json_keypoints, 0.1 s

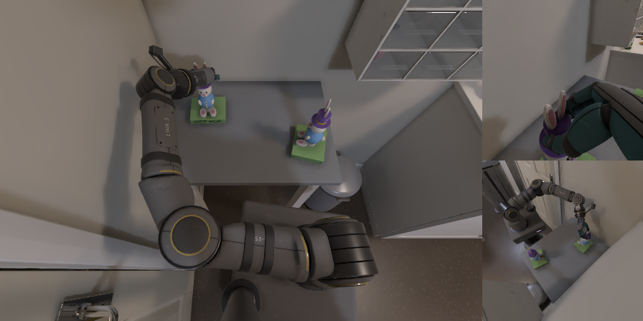R 484 358 162, 65 30 -70, 40 -92 -2, 26, tips 13 18 104, 18 56 105, 3 57 105. Base. Camera 1 170 635, 44 7 -90, 15 -99 0
{"arm": {"points": [406.9, 322.1, 246.8, 475.2, 379.0, 163.0, 493.5, 337.2, 161.9], "thumb": [12.8, 18.4, 104.3], "index": [17.6, 56.1, 105.4], "middle": [3.4, 57.1, 105.2]}, "base": [0.0, 0.0, 0.000]}

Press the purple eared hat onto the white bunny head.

{"arm": {"points": [406.5, 322.2, 241.4, 477.7, 372.4, 157.4, 490.1, 343.9, 156.6], "thumb": [14.5, 39.8, 97.5], "index": [17.0, 42.4, 101.3], "middle": [3.7, 49.6, 102.9]}}
